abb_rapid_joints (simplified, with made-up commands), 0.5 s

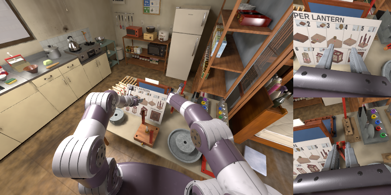R joints -19 -8 87 41 119 -28 81, 595 -95 1121, 75 -17 -64, -22 -97 0, 19. L joints 9 6 69 67 114 28 43, 592 182 1054, 75 -31 -59, -38 -93 0, 42. Torso joints 792. Base. Camera 18 16 1671, 69 12 -71, 18 -98 0
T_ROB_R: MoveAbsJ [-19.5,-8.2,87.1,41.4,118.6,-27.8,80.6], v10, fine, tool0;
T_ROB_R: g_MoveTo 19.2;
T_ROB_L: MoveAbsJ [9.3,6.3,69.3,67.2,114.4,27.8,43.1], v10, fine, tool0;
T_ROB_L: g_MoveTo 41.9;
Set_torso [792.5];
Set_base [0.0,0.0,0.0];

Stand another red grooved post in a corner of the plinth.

T_ROB_R: MoveAbsJ [-19.3,-7.5,86.7,41.1,118.7,-27.6,80.4], v100, fine, tool0;
T_ROB_R: g_MoveTo 0.0;
T_ROB_L: MoveAbsJ [9.2,7.0,69.0,66.8,114.3,27.6,43.3], v100, fine, tool0;
Set_base [-47.0,13.4,0.0];
